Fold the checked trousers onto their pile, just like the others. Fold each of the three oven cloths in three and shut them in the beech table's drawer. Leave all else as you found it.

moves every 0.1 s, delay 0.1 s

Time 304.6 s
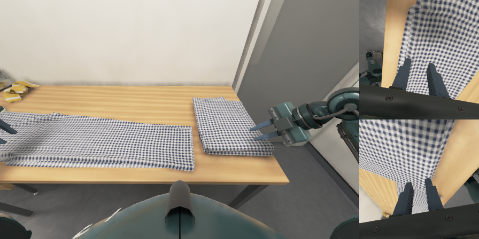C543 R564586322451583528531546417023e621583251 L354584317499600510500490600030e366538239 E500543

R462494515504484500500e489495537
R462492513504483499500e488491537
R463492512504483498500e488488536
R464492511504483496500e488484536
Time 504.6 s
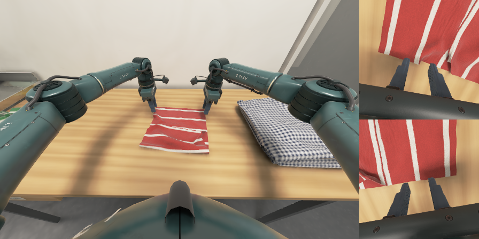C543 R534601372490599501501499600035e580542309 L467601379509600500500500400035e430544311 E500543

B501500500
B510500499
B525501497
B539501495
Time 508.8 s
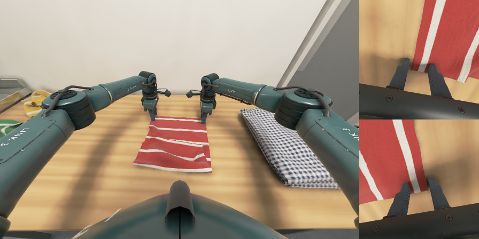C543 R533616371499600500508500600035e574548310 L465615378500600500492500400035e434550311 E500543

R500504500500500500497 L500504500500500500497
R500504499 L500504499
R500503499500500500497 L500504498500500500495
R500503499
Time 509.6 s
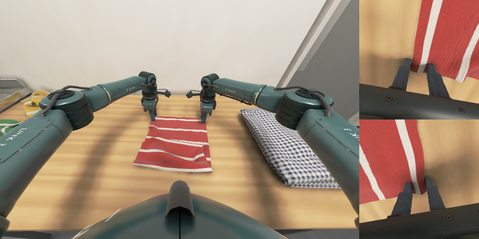C543 R533616370500600500507500600026e575548310 L465615377500600500492500400030e432550311 E500543

R500504499500500500497 L500504499500500500497
R500503498 L500504498
R500503498500500500497 L500503498500500500497
L499504498
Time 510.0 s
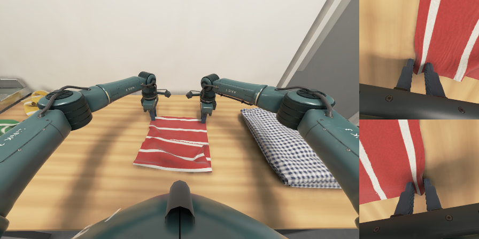C543 R533616370500600500507500600020e576548310 L465615377500600500492500400021e431550311 E500543

R500504499500500500497 L499504498500500500497
R500503498
R500503498500500500493 L500504498500500500493
R500503497500500500493 L499504496500500500493
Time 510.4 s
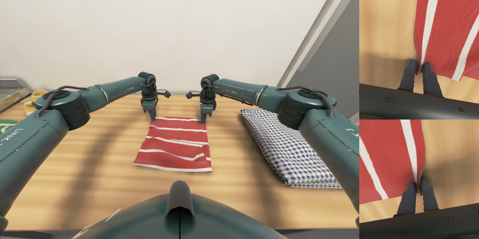C543 R533616369500600500507500600013e576548310 L465615376500600500492500400015e430549311 E500543

R501503497 L499504497500500500495
R501503498500500500495
hold
R500504500
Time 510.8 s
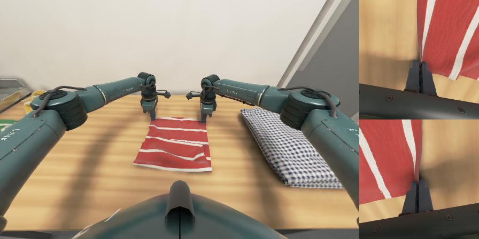C543 R533616368500600500507500600002e578548310 L465615375500600500492500400003e428549310 E500543

hold
hold
R500497497498500500500 L499497496498500500500
R500490493497501499500 L499490492497500500500
R499481488497501499500 L499480489497500500500
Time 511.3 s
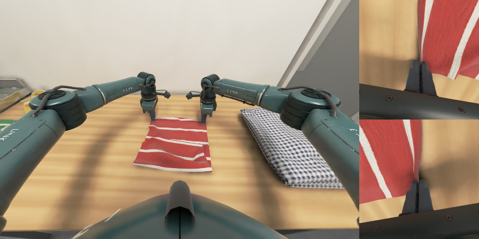C543 R533615367500600499508501600002e578548309 L465614373500600499492499400003e428549310 E500543

R498476484496500500500 L499475485496500500500
R499475483 L498474483
R498476481 L498476481
R498476479 L498477479
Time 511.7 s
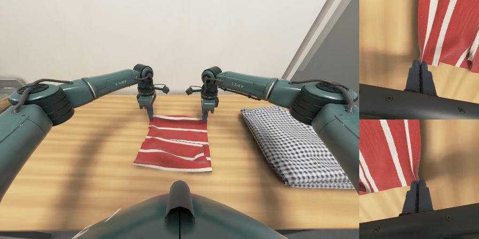C543 R532606360500600495508505600002e581543309 L464604367500600495492495400003e422545309 E500543

R498479478 L498479478
R498481477501501500500 L498481478501500501500
R498482476502501500500 L498482477502500501500
R498482476505500500500 L498482476504500500500
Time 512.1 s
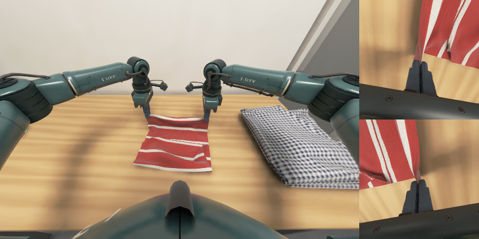C543 R531597351500600496509504600002e588539306 L464595358499600496492496400003e413540306 E500543

R498484475507500500500 L497484475506500500500
R498486474508500500500 L497487475508500500500
R498490474507500500500 L498491475508500500500
R498497475508500500500 L498497475509500500500
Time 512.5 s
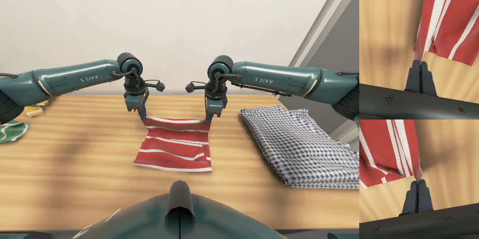C543 R530590340500600507509493599002e596535302 L463589347500600507492507401003e403536301 E500543

R498503475509500500500 L498503475509500500500
R498510475510500500500 L498509475509500500500
R498514475511500500500 L498514475510500500500
R498516476510500500500 L498516476510500500500
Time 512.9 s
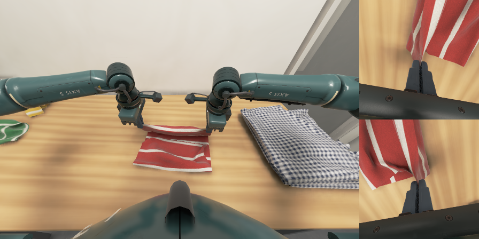C543 R529592329500598521509479597002e601534299 L462591336500598520492520402003e395537295 E500543

R498516478509500500500e501504499 L498516477509500500500
R498518479509500500500 L498518478509500500500
R498519479508500500500 L498519479508500500500
R498520479508500500500 L498520480508500500500
